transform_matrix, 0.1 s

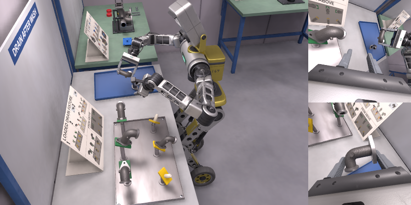R 479 -33 210, 45 60 -66, 89 -27 37, 86. L 411 231 275, 40 -63 -67, -43 -77 47, 46. Base. Camera 435 1419 1176, -7 -76 -64, -99 12 -3
right matrix: -0.046 0.890 0.454 0.479 0.755 -0.267 0.599 -0.033 0.654 0.370 -0.659 0.210; gripper: 0.086
left matrix: 0.808 -0.431 0.402 0.411 -0.101 -0.773 -0.626 0.231 0.581 0.465 -0.668 0.275; gripper: 0.046
base: 0.000 0.000 0.000

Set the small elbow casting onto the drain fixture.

right matrix: -0.052 0.848 0.527 0.479 0.711 -0.339 0.616 0.010 0.701 0.407 -0.586 0.231; gripper: 0.075
left matrix: 0.792 -0.495 0.357 0.438 -0.113 -0.694 -0.711 0.184 0.600 0.523 -0.606 0.287
